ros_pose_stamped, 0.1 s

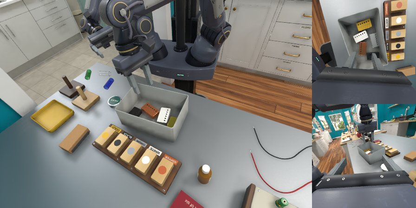R 383 -167 177, 48 86 -15, 86 -50 -10, 110. L 541 41 148, 7 18 -98, 92 -39 0, 48. Camera 889 276 502, -59 -34 -74, -38 92 -12
right_pose: {position: {x: 0.3832, y: -0.1672, z: 0.1769}, orientation: {x: -0.674, y: -0.349, z: -0.543, w: 0.358}}
right_gripper: {position: 0.1100}
left_pose: {position: {x: 0.5410, y: 0.0406, z: 0.1479}, orientation: {x: -0.831, y: -0.548, z: -0.080, w: 0.054}}
left_gripper: {position: 0.0477}

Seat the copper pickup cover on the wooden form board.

right_pose: {position: {x: 0.3832, y: -0.1670, z: 0.1769}, orientation: {x: -0.674, y: -0.349, z: -0.544, w: 0.358}}
left_pose: {position: {x: 0.5392, y: 0.0415, z: 0.1192}, orientation: {x: -0.833, y: -0.544, z: -0.081, w: 0.051}}
